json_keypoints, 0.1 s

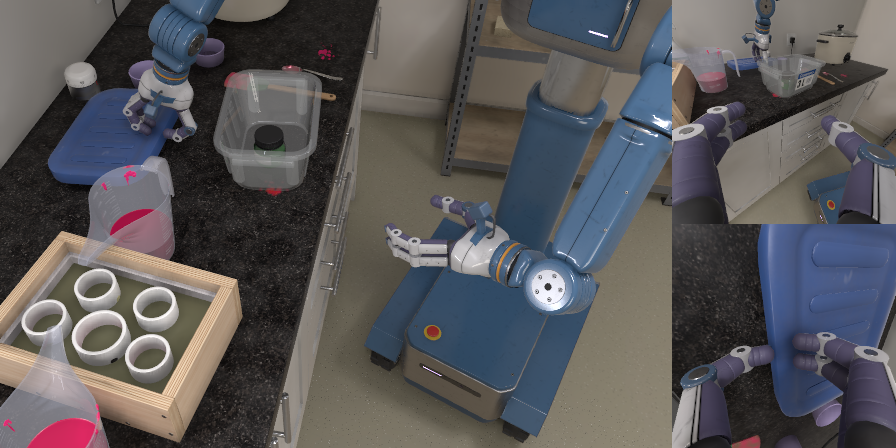R 559 -613 56, 12 -31 -94, 35 -88 33, 18, tips 0 -18 129, 12 16 131, -12 16 131. L 569 -75 141, -25 -94 -24, -97 26 0, 84, tips 0 51 146, 12 -50 147, -12 -50 147. Camera 1191 136 836, -59 -33 -74, -52 86 3
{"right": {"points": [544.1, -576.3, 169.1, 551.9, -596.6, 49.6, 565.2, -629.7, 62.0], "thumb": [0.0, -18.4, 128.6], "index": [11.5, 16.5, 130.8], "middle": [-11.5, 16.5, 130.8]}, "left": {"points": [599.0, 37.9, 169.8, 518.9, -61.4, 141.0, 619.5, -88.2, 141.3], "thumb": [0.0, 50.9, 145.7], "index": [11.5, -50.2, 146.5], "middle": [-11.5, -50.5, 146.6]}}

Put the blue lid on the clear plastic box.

{"right": {"points": [544.2, -577.6, 181.5, 554.7, -604.7, 64.5, 562.8, -624.9, 72.2], "thumb": [0.0, -12.4, 126.5], "index": [11.5, 8.6, 125.9], "middle": [-11.5, 8.6, 125.9]}, "left": {"points": [599.0, 37.9, 169.7, 519.1, -61.4, 141.0, 619.4, -88.0, 141.3], "thumb": [0.0, 50.8, 145.7], "index": [11.5, -49.9, 146.5], "middle": [-11.5, -49.8, 147.0]}}
